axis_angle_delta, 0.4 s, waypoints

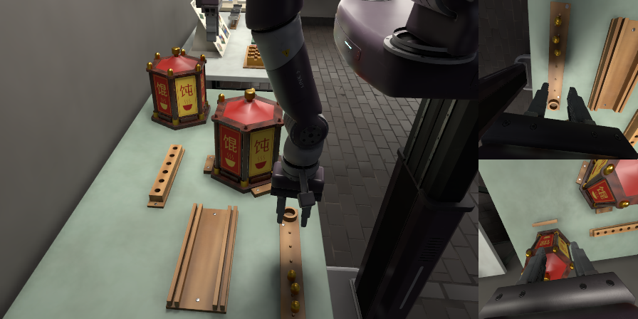R 462 -344 326, 1 0 -100, 3 100 0, 49. L 237 221 127, 0 -1 -100, 99 -14 0, 38. Base. Camera 324 734 646, 4 -80 -59, -100 -6 1

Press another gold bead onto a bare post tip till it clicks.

right position: 0.0 0.1 0.0
left position: -0.5 6.6 -7.3; rotation: 0.12 -0.04 0.99 6.0
base: 0.0 0.0 0.0
